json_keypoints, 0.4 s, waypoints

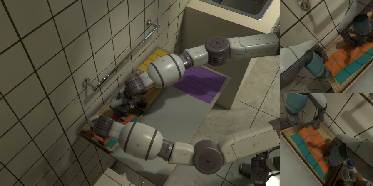R 915 249 50, -19 -2 -98, 97 11 -19, 0, tips 21 51 152, 29 69 154, 6 66 153. L 976 406 73, 0 0 -100, -87 49 0, 50, tips 21 -22 154, 30 -92 154, 6 -93 155. Base. Camera 507 987 1278, 24 -58 -78, -94 -35 -2
{"right": {"points": [938.2, 251.7, 167.9, 905.4, 248.0, 52.1, 924.9, 250.3, 48.2], "thumb": [20.7, 50.7, 151.9], "index": [29.5, 69.1, 154.0], "middle": [6.2, 66.4, 153.3]}, "left": {"points": [976.0, 406.3, 193.5, 945.0, 423.2, 73.6, 1006.0, 389.2, 73.4], "thumb": [21.4, -22.4, 153.6], "index": [29.8, -92.4, 154.2], "middle": [6.1, -92.9, 154.7]}, "base": [0.0, 0.0, 0.000]}

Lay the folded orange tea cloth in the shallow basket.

{"right": {"points": [932.5, 247.7, 168.5, 898.0, 247.7, 53.1, 917.6, 247.1, 49.0], "thumb": [22.3, 55.3, 150.5], "index": [29.2, 64.1, 152.2], "middle": [6.2, 66.3, 152.6]}, "left": {"points": [976.0, 406.3, 193.5, 945.2, 423.2, 73.6, 1005.8, 389.3, 73.3], "thumb": [21.6, -22.4, 153.7], "index": [29.8, -91.9, 154.2], "middle": [6.1, -93.1, 154.8]}}
